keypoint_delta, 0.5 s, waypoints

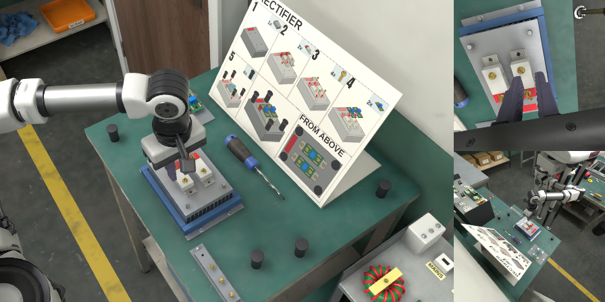R -97 788 539, -1 100 1, -82 -1 -57, 17. Base. Camera 906, 0 80 60, 100 0 0

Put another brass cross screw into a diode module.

R559521365504500502496500497 B500500500
